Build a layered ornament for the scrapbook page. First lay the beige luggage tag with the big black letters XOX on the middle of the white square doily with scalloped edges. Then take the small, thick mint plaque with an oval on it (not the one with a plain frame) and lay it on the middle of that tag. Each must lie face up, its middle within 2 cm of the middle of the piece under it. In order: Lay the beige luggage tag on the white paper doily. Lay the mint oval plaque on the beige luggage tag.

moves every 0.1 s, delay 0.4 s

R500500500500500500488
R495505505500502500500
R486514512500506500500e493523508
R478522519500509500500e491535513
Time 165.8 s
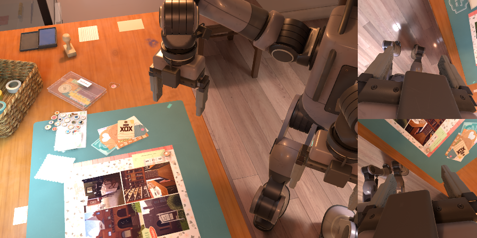C547 R501638394499600499410500543094e505606462 L567643339500600501410500544094e635610347

R472527523500512501500e493539516
R471529525500513501500e497535519
R471530525500514501500
R471531524500515501500
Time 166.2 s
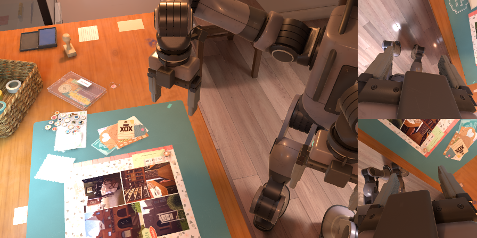C547 R498641396499600499412500547082e504610464 L567643339500600501410500544094e635610347

R471531524500516501500
R472531524500517501500
R475530522500517501500
R478529519500517501500
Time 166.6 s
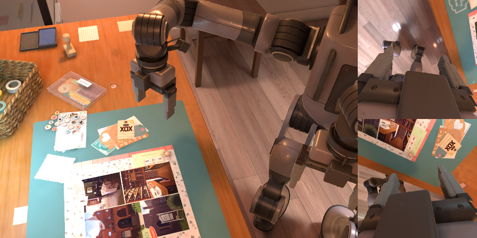C547 R484655408498600499424499565082e502626472 L567643339500600501410500544094e635610347

R479527517500517501500
R482525515499517501500
R485523513499517501500
R488522511500517501500
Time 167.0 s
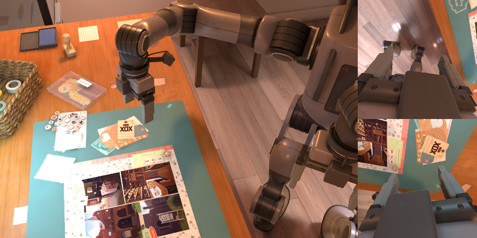C547 R474667417498600499440499580082e505636479 L567643339500600501410500544094e635610347

R490520509500517502500e503500507
R493518506499516501500e503499506
R495517504499514501500e502503503
R497512501499510501500e501502502
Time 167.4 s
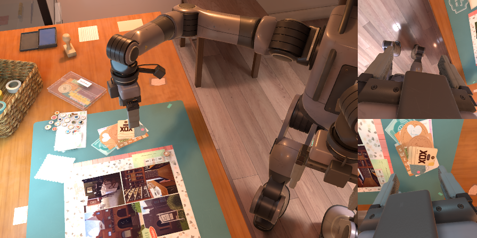C547 R466679424497600499466500594082e507641483 L567643339500600501410500544094e635610347

hold
R500500500500501500500
hold
R500500500
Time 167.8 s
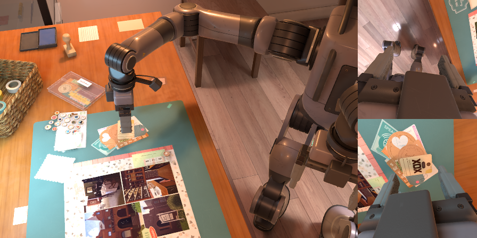C547 R463686427495600500486500599082e508641485 L567643339500600501410500544094e635610347

R501507500
R502517499
R502520499
R501514499
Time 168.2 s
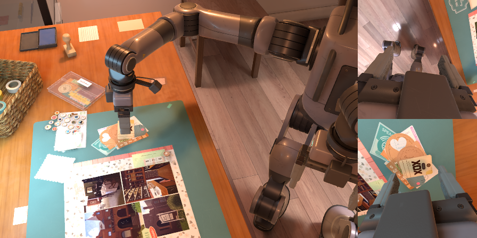C547 R462688427495600499491500600082e508641485 L567643339500600501410500544094e635610347

R501509499
R500507500
R500505500
R500503500
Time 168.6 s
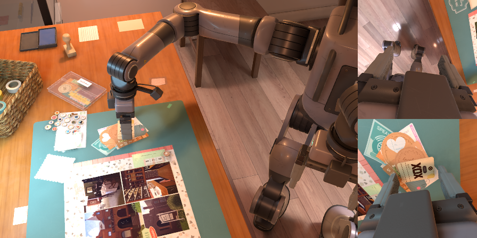C547 R463693426495600499491500600082e508641485 L567643339500600501410500544094e635610347

hold
hold
hold
R500502500500501500497
